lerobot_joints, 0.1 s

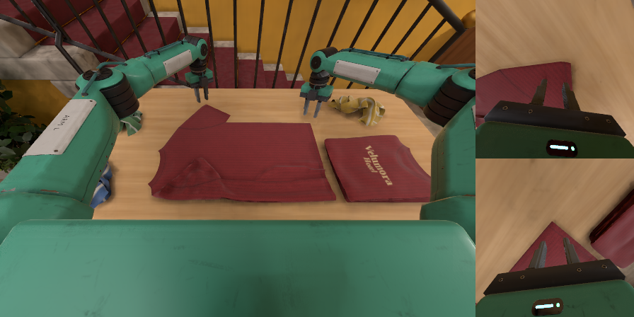R joints 92 37 -105 69 99 -92 -110, 678 -326 893, -23 -9 -97, -60 -77 21, 35. L joints 86 12 -93 40 92 -91 -114, 782 171 893, -11 4 -99, 62 -78 -10, 32. Torso joints 608. Base. Head 0 57. Camera 127 -1 1385, 54 0 -84, 0 -100 0
{"right_j1.pos": 92.3, "right_j2.pos": 37.2, "right_j3.pos": -105.3, "right_j4.pos": 69.4, "right_j5.pos": 98.8, "right_j6.pos": -91.5, "right_j7.pos": -110.3, "right_grip.pos": 32, "left_j1.pos": 86.1, "left_j2.pos": 12.2, "left_j3.pos": -93.4, "left_j4.pos": 39.6, "left_j5.pos": 91.5, "left_j6.pos": -91.1, "left_j7.pos": -113.9, "left_grip.pos": 29, "t1.pos": 607.9, "forward.pos": 0.0, "left.pos": 0.0, "turn_left.pos": 0.0, "pan.pos": 0.1, "tilt.pos": 57.4}

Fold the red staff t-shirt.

{"right_j1.pos": 91.8, "right_j2.pos": 39.0, "right_j3.pos": -104.7, "right_j4.pos": 72.5, "right_j5.pos": 96.6, "right_j6.pos": -88.5, "right_j7.pos": -116.8, "right_grip.pos": 32, "left_j1.pos": 86.7, "left_j2.pos": 12.4, "left_j3.pos": -96.1, "left_j4.pos": 40.4, "left_j5.pos": 93.2, "left_j6.pos": -88.1, "left_j7.pos": -122.0, "left_grip.pos": 29, "t1.pos": 607.0, "forward.pos": 0.1, "left.pos": -0.1, "turn_left.pos": 0.0, "pan.pos": 0.1, "tilt.pos": 57.3}
